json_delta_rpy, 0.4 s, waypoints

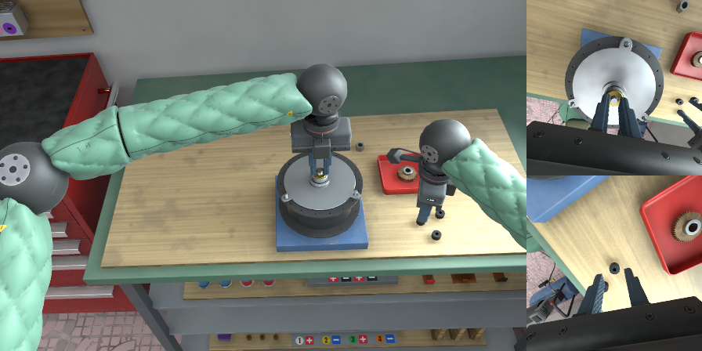R 613 -553 68, 0 0 -100, 92 -39 0, 33. L 673 -334 181, 0 0 -100, -12 -99 0, 15. Camera 57 -214 930, 64 0 -77, -10 -99 -8

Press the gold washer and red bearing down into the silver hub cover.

{"right": {"position": {"x": 0.0, "y": -0.1, "z": 0.0}}, "left": {"position": {"x": 0.1, "y": -0.2, "z": -8.2}, "rotation": {"roll": -0.3, "pitch": -0.3, "yaw": 10.0}}}
